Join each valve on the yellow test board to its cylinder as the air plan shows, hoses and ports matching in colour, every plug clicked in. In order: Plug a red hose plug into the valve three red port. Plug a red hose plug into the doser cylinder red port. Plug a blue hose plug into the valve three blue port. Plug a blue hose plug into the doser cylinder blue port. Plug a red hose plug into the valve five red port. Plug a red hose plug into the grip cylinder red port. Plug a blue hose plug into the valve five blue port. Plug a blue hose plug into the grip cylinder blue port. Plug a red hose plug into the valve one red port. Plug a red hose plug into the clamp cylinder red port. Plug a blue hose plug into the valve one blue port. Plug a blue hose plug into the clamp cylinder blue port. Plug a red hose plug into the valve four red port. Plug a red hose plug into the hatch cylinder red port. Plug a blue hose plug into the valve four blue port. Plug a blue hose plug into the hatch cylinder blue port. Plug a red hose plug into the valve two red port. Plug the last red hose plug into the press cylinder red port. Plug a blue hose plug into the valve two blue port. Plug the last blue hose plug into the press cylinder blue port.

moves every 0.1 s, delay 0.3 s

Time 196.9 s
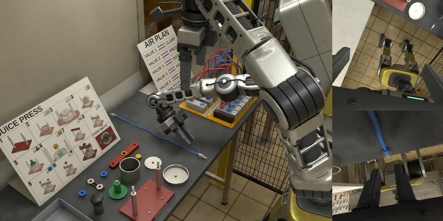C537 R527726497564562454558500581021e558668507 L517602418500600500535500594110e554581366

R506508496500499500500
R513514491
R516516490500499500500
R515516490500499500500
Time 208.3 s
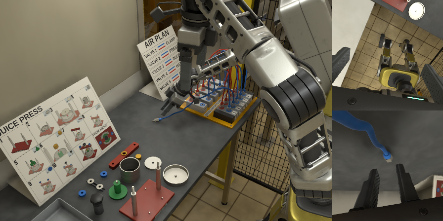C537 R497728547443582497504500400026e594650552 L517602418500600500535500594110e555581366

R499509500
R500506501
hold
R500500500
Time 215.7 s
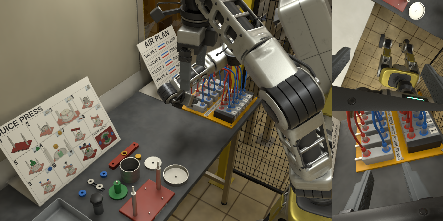C537 R528702537546558567582501443044e565641526 L517602418500600500535500594110e554581366

hold
hold
hold
hold
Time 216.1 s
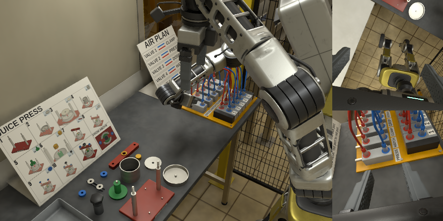C537 R528701536547557567582500442044e563641524 L517602418500600500535500594110e554581366

hold
hold
hold
hold
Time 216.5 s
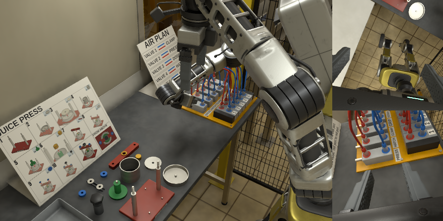C537 R528701537547557567582500443044e563641524 L517602418500600500535500594110e554581366

hold
hold
hold
hold
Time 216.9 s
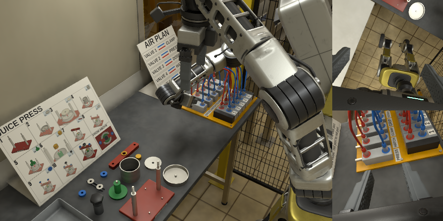C537 R528701537547557567582500443044e563641524 L517602418500600500535500594110e554581366

done
